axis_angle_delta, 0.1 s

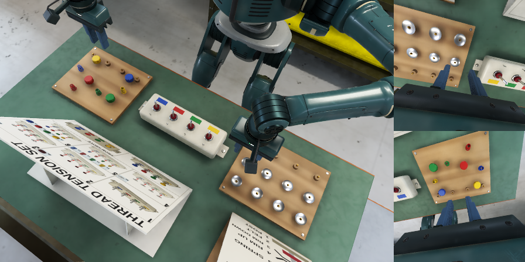R 404 -292 149, 0 0 -100, 1 -100 0, 30. L 452 224 83, -1 -1 -100, 0 -100 1, 43. Base. Camera 734 225 706, -38 -21 -90, -53 85 3

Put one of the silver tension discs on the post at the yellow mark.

right position: 0.0 0.0 0.0
left position: -0.1 1.2 -2.7; rotation: 0.79 0.49 0.36 0.2
base: 0.0 0.0 0.0
